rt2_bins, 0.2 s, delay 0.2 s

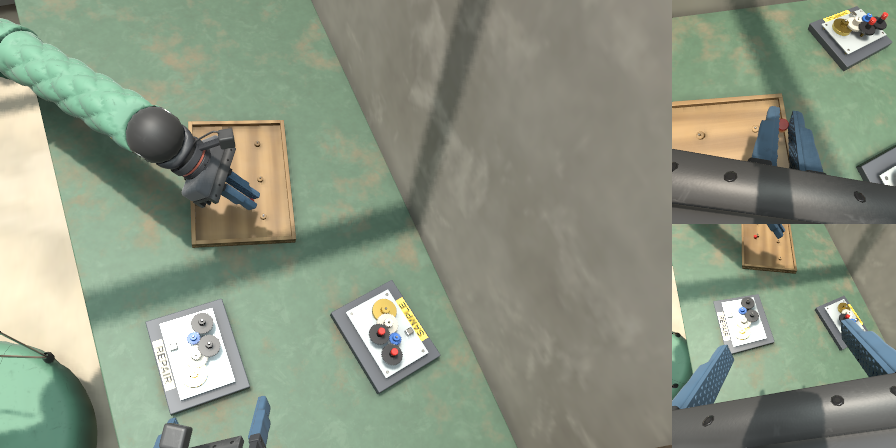R 501 -382 322, 49 56 -67, 87 -30 39, 110. L 726 -39 134, 57 -50 -65, -67 -75 -1, 11. Camera 461 -499 1143, 34 31 -89, 85 -50 15

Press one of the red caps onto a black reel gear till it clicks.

0 128 128 128 128 128 128 0 100 105 127 126 127 110 255
